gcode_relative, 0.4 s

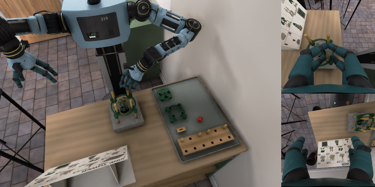R 443 -250 446, 0 0 -100, 0 100 0, 112, tips 19 -66 131, 19 66 131, -19 66 131, -19 -66 131. L 378 78 242, 9 -70 -71, -99 -13 0, 0, tips 19 6 130, 19 -7 131, -19 -12 131, -19 12 131. Base. Camera 960 114 951, -59 4 -81, 16 99 -6

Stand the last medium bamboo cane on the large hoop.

T2 G91 G1 X0.0 Y-0.3 Z-15.8 A0.2 B0.2 C0.0 S0.0
